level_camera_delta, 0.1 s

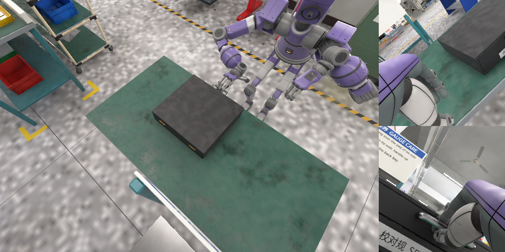R 180 854 657, -60 42 -68, -29 -91 -31, 0, tips 15 42 124, 22 51 125, 4 50 124, -12 47 122. L 490 727 541, -12 99 -8, 81 14 56, 26, tips 15 -26 124, 21 -67 125, 4 -67 125, -13 -68 122. Base. Camera 919, -1 89 45, 100 1 0

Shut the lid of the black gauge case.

R501501501500500500500t502511496i498493497m500499499r500498499 L500500501500500500501t500500500i500500500m501500500r500500499
